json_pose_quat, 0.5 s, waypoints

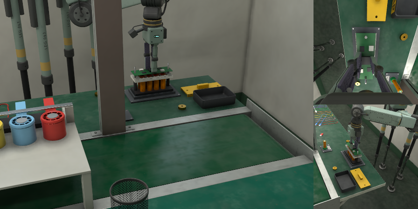R 696 -38 111, 0 0 -100, 91 -42 0, 23. Camera 1673 -971 633, -64 63 -45, 70 72 1
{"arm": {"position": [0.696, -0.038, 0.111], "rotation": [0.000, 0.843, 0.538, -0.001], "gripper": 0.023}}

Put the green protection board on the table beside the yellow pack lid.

{"arm": {"position": [0.703, -0.016, 0.181], "rotation": [0.000, 0.843, 0.538, -0.002], "gripper": 0.014}}
